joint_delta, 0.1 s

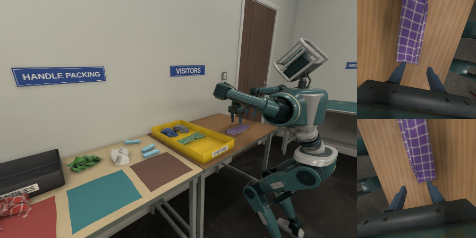R joints 93 44 -87 120 -84 86 -14, 378 -116 889, 1 13 -99, 100 0 1, 53. L joints 114 38 -110 120 -74 70 -14, 371 97 888, 0 -12 -99, -100 1 0, 54. Torso joints 286. Base. Camera -278 1157 1287, 75 -58 -30, -62 -79 -2

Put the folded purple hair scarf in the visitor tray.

R473488480506446472521494 L471476485497459472523494
